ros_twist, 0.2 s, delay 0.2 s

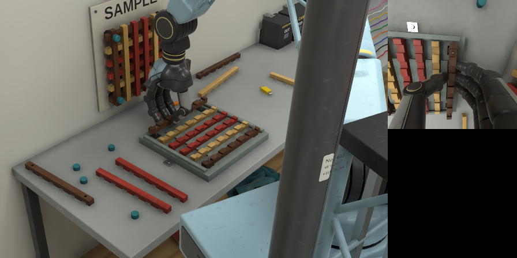R 723 -14 901, 7 2 -100, 93 36 8, 11, tips 0 -20 175, 30 15 178, 0 15 178, -30 15 178. Camera -377 513 1676, 73 -40 -56, -47 -88 2

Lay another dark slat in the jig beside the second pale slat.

twist: {linear: {x: 0.001, y: 0.001, z: -0.022}, angular: {x: 0.00, y: 0.00, z: 0.00}}
gripper: {position: 0.000}
thumb: {thumb_x: 0.000, thumb_y: 0.000, thumb_z: 0.000}
index: {index_x: 0.000, index_y: 0.000, index_z: 0.000}
middle: {middle_x: 0.000, middle_y: 0.000, middle_z: 0.000}
ring: {ring_x: 0.000, ring_y: 0.000, ring_z: 0.000}
